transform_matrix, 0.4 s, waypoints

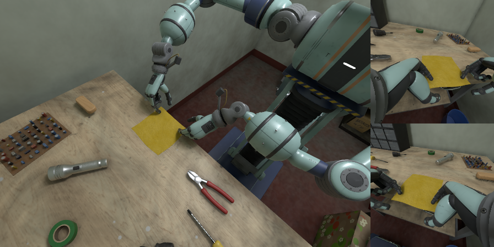R 460 -418 18, -9 47 -88, 99 -1 -10, 26, tips 15 18 125, 16 75 126, 6 44 74, -10 40 66. L 460 -292 17, -4 -68 -73, -99 -7 12, 26, tips 15 -18 124, 15 -75 125, 6 -43 74, -10 -41 66. Camera 761 -71 583, -45 -33 -83, -69 71 9
right matrix: 0.062 0.994 -0.086 0.460 0.883 -0.014 0.469 -0.418 0.465 -0.105 -0.879 0.018; gripper: 0.026; thumb: 0.015 0.018 0.125; index: 0.016 0.075 0.126; middle: 0.006 0.044 0.074; ring: -0.010 0.040 0.066
left matrix: 0.136 -0.990 -0.043 0.460 -0.726 -0.071 -0.684 -0.292 0.674 0.124 -0.729 0.017; gripper: 0.026; thumb: 0.015 -0.018 0.124; index: 0.015 -0.075 0.125; middle: 0.006 -0.043 0.074; ring: -0.010 -0.041 0.066

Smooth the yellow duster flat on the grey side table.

right matrix: 0.089 0.982 -0.165 0.442 0.883 -0.001 0.470 -0.413 0.462 -0.188 -0.867 -0.015; index: 0.015 0.075 0.126
left matrix: 0.138 -0.989 -0.048 0.460 -0.738 -0.070 -0.672 -0.292 0.661 0.128 -0.739 0.015; index: 0.014 -0.074 0.125; ring: -0.010 -0.040 0.066
